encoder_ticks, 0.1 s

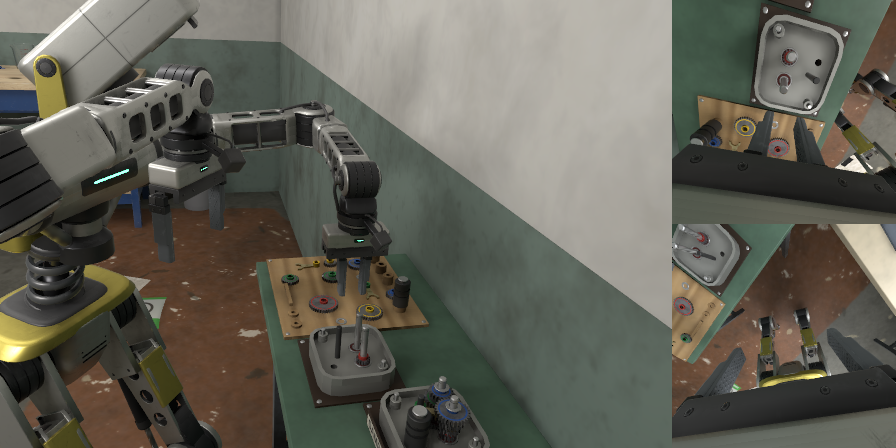R joints 114 24 -81 117 -61 96 -83, 289 -38 289, 0 0 -100, 0 -100 0, 110. L joints 96 43 -99 98 -86 85 -1, 462 189 130, 0 0 -100, -82 -57 0, 28. Torso joints 393. Base. Camera 719 -609 621, -32 86 -40, 93 37 5
3348,2317,1129,3377,1349,3140,1099,110,3145,2540,924,3168,1068,3013,2041,28,393,0,0,2048

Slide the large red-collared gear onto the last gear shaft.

3355,2316,1135,3369,1358,3148,1097,110,3157,2660,885,3279,1050,2990,2031,28,387,0,0,2048
